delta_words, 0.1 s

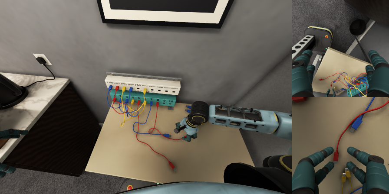R 210 593 230, -1 100 1, -43 -1 90, 27, tips 19 -21 131, 19 22 131, -19 21 131, -19 -22 131. L -475 426 98, 25 96 9, -33 -1 94, 112, tips 19 66 131, 19 -66 131, -19 -66 131, -19 66 131. Base. Camera 1447, 0 77 64, 100 0 0

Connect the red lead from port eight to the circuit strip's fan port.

R right 9 down 18 near 7 cw 3 open 1t500499500i500500500m500500500r500500500 L away 1i500500500m500500500r500500500 B500500500
